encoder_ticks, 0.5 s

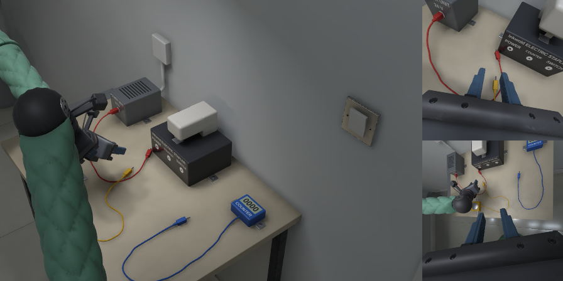R joints 78 22 -48 120 -98 96 58, 625 86 391, 23 53 -82, 57 -76 -33, 30. L joints 103 67 -116 131 -143 91 111, 687 415 98, 57 49 -66, 66 -76 0, 30. Torso joints 584. Camera 689 -754 1082, 18 75 -64, 97 -22 1
2941,2298,1501,3411,933,3141,2712,30,3215,2806,723,3534,419,3082,3308,30,584

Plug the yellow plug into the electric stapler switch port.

3005,2226,1377,3369,867,3162,2863,30,3181,2749,714,3508,415,3117,3382,30,582
